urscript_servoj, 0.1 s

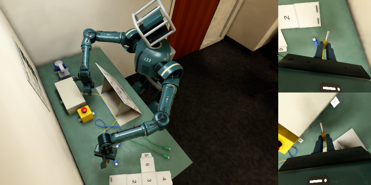R joints 99 30 -115 93 98 -69 91, 484 -134 77, 0 1 -100, -52 -85 -1, 12. L joints 82 42 -81 58 76 -86 59, 608 384 113, 11 10 -99, 69 -72 0, 13. Torso joints 336. Base. Camera 657 679 1089, -39 -48 -79, -83 56 6
servoj([1.7362, 0.5276, -2.0090, 1.6263, 1.7057, -1.2041, 1.5934]) # right
rq_move(226) # right
servoj([1.4327, 0.7395, -1.4123, 1.0131, 1.3279, -1.4936, 1.0352]) # left
rq_move(226) # left
set_torso([0.336])
set_base([0.000, 0.000, 0.0000])

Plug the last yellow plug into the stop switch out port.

servoj([1.7192, 0.5248, -2.0025, 1.6315, 1.6838, -1.2029, 1.4521]) # right
rq_move(255) # right
rq_move(255) # left
set_base([0.000, 0.000, 0.0005])
